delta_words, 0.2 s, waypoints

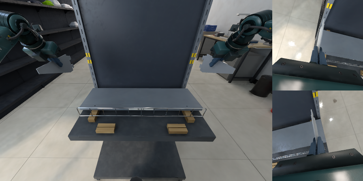R 382 189 509, 2 84 55, 100 -1 -2, 2. L -384 189 509, 1 84 55, 100 -1 -1, 2. Base. Head 0 34. Camera 527, 0 56 83, 100 0 0

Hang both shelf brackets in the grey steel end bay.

R right 1 up 4 near 1 ccw 1 close 2 L left 3 up 3 near 1 ccw 1 close 2 B500500500
